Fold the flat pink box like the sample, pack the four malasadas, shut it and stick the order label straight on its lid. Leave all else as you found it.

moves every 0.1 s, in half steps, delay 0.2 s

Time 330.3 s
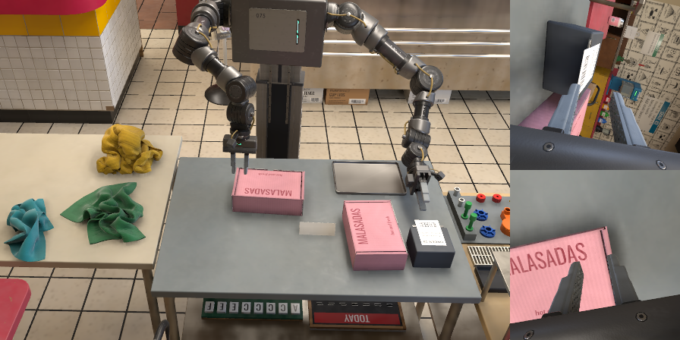C538 R491796616498598479400499508030e451703667 L645808584497521402500402479036e663756700

L499506462500500500500
L501498478
hold
hold
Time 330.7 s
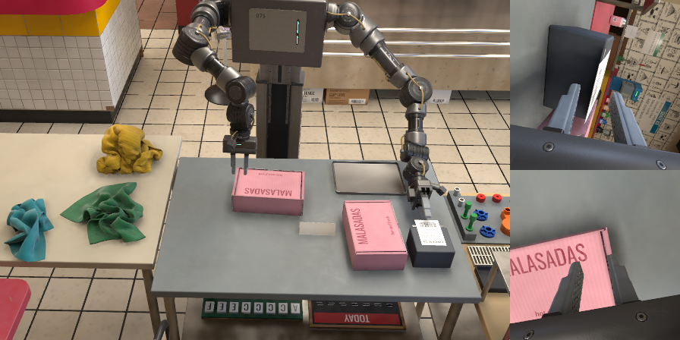C538 R491796616498598479400499508030e451703667 L645813574497520402499402480036e653762692

L500498502500500500464
R500500500
hold
L498500500
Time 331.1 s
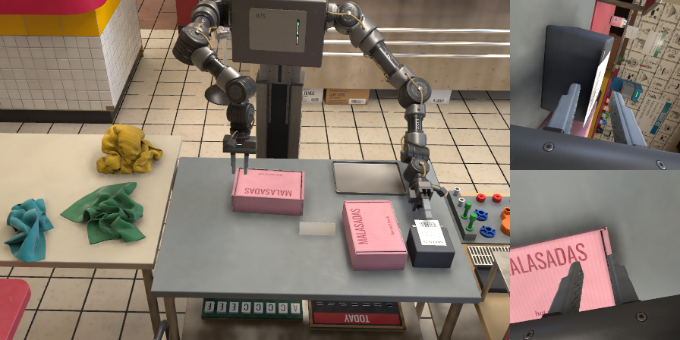C538 R491796616498598479400499508030e451703667 L645813573497521402500402479036e652762691

hold
hold
L498502500
L500490500
